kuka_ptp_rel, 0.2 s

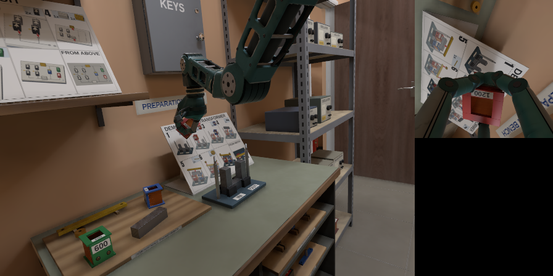R joints 22 37 78 0 -112 -7, 633 -214 1075, 66 -18 -73, 70 -19 69, 35, tips 0 -6 152, 5 3 152, -57 33 153. Torso joints 830. Base. Camera 30 383 1203, 63 -75 -20, -78 -62 -11

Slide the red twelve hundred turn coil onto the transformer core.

PTP_REL {A1 0.38, A2 -3.34, A3 2.53, A4 -9.97, A5 0.10, A6 -14.14}
GRIP(20.6)
